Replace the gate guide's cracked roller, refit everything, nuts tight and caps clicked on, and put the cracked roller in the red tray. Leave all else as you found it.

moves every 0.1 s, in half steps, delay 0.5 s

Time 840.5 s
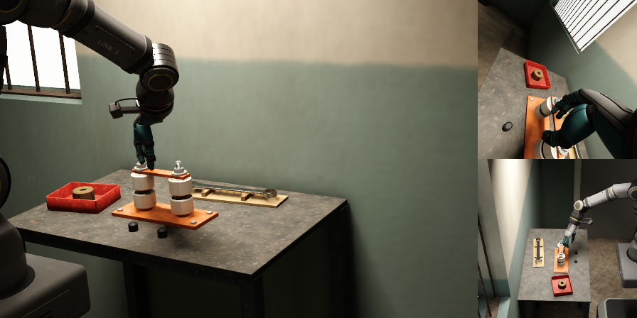C516 R454599586500600500467500595030t513518604i520561605m506561605e416512515

hold
R502506496
hold
hold
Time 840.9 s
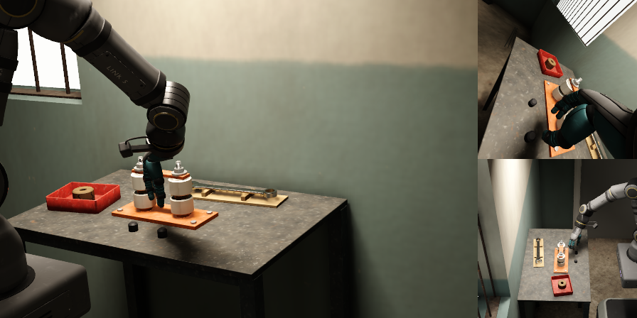C516 R458612574500600500467500595030t513518604i520561605m506561605e422514515

hold
R501506502
R500516500
R502530499
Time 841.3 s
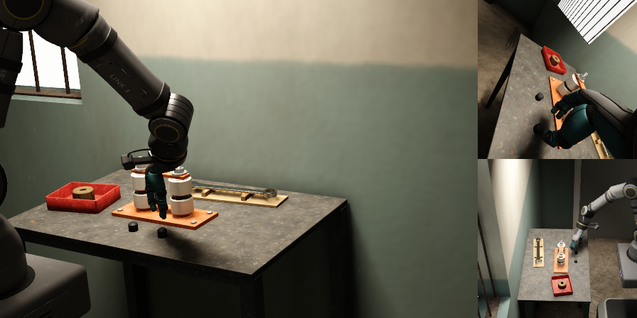C516 R459615572500600500467500595030t513518604i520561605m506561605e424515515

R502538499
R502542499
R501540502
R500532500
R500522500
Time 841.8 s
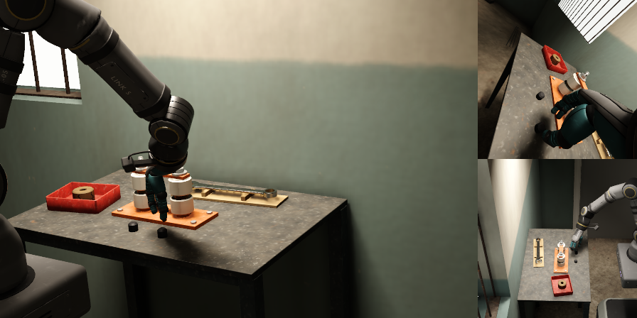C516 R459617572500600500467500595030t513518604i520561605m506561605e425515515

hold
R500504500
hold
hold
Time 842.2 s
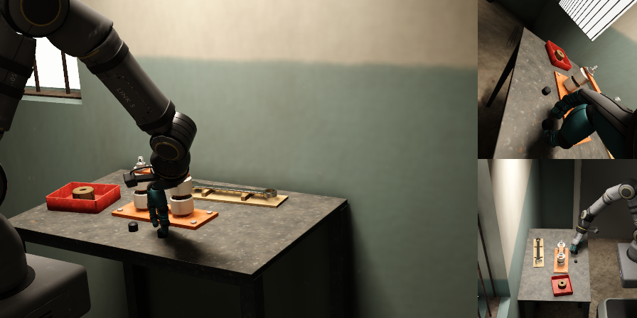C516 R459624572500600500467500595030t513518604i520561605m506561605e429517517

Rt500505500i500495500m500495500
Rt500510500i500489500m500489500
Rt500511500i500489500m500489500
Rt500501500i500499500m500499500
Rt501505499i500498499m500498499
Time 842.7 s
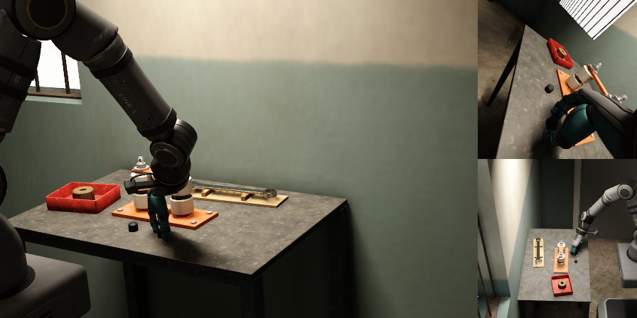C516 R459626572500600500467500595030t513518604i520561605m506561605e431518518

hold
R501496502t501506499i499496499m500496499
R502486503
R504466509
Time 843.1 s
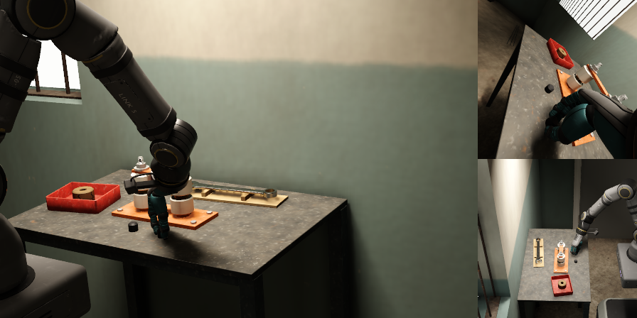C516 R459626572500600500468500595013t513526604i520552606m506552606e431518518

R507442517t500505498
R509418526
R512402531
R512392533
